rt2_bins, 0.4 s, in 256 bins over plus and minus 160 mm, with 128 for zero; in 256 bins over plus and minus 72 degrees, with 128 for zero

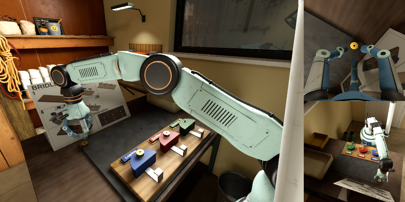R 521 379 78, 0 0 -100, 98 22 0, 38, tips 0 -27 146, 23 14 147, -23 13 147. Base. Camera -48 410 446, 75 -52 -41, -56 -83 0

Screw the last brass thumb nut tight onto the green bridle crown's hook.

0 128 128 126 128 128 128 187 128 128 128 128 128 128 128 128 128 128 128 128
